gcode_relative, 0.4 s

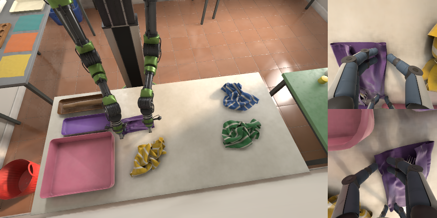R 592 -77 19, 0 0 -100, -100 0 0, 19, tips 0 -19 145, 12 18 147, -12 18 147. L 576 115 19, 0 0 -100, 100 0 0, 20, tips 0 19 146, 12 -18 147, -12 -18 147. Base. Camera 960 175 1057, -44 5 -90, 14 99 -1

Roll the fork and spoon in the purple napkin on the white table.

T1 G91 G1 X-0.2 Y-0.1 Z-5.1 A0.0 B0.0 C0.0 S19.2
T2 G91 G1 X0.2 Y-0.3 Z-4.7 A0.0 B0.0 C0.0 S19.7
